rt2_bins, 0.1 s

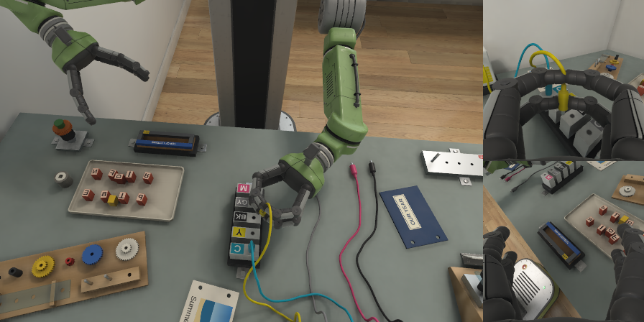R 362 -333 151, 54 62 -57, 65 -74 -18, 126, tips 18 -74 147, 18 74 147, -18 74 147, -18 -74 147. L 634 -52 104, 65 -76 -5, -76 -65 5, 0, tips 18 6 129, 18 -3 129, -18 -11 130, -18 11 130. Base. Camera 859 -98 625, -55 3 -84, 7 100 -1

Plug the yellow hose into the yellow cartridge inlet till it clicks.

0 128 128 128 128 128 128 0 128 128 128 128 128 128 128 128 128 128 128 128 120 134 126 136 145 124 254 128 128 128 128 128 128 128 128 128 128 128 128 128 128 128
